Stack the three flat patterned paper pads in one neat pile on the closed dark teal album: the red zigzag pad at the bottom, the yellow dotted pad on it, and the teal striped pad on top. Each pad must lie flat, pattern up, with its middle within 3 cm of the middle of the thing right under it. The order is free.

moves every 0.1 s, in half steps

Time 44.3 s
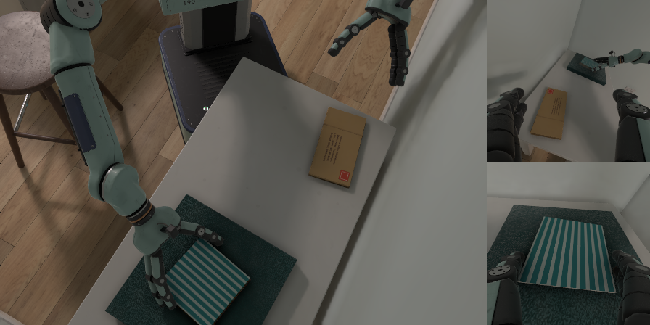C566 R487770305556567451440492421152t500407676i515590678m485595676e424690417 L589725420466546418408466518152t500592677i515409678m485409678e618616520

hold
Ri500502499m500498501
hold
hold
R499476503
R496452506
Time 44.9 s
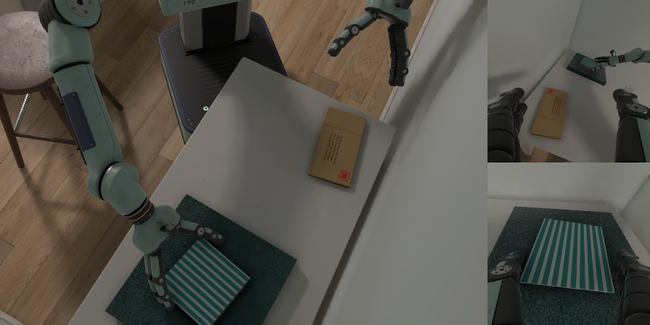C566 R487767305556566451440492421152t500407676i515592677m485592677e424689418 L589725420466546418408466518152t500592677i515409678m485409678e618616520

R485430511
R473422521
R460418532
R450420541
R447434545
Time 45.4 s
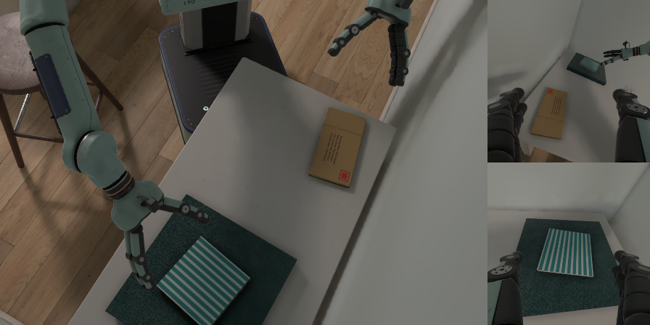C566 R477747313556566450439492421152t500407676i515592677m485592677e415671425 L589725420466546418408466519152t500592677i515409678m485409678e618616520

R452448541e450458539
R462464531e460474532
R470476524
R485488513
hold
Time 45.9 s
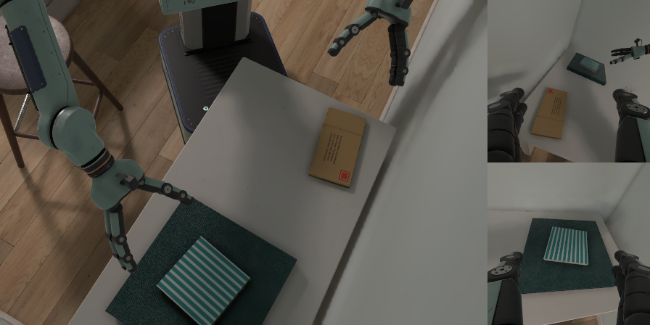C566 R470740319556566451440492421152t500407676i515592677m485592677e406663433 L589725420466546418408466518152t500592677i515409678m485409678e618616520

hold
R500502500
hold
hold
hold
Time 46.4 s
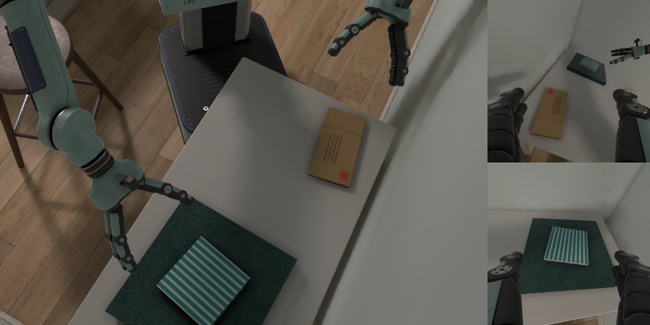C566 R470740319556567451440492421152t500407676i515592677m485592677e406663433 L589725420466546418408466518152t500592677i515409678m485409678e618616520

hold
hold
hold
hold
hold
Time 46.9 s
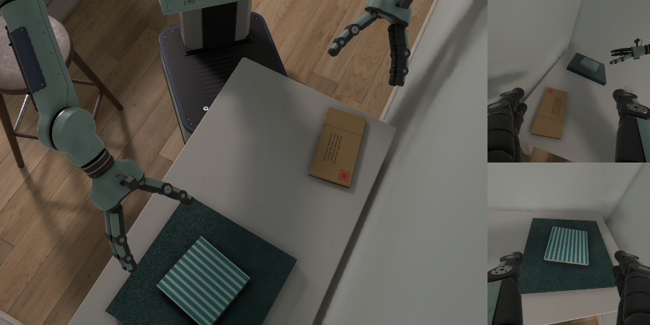C566 R470740319556567451440492421152t500407676i515592677m485592677e406663433 L589725420466546418408466518152t500592677i515409678m485409678e618616520

done
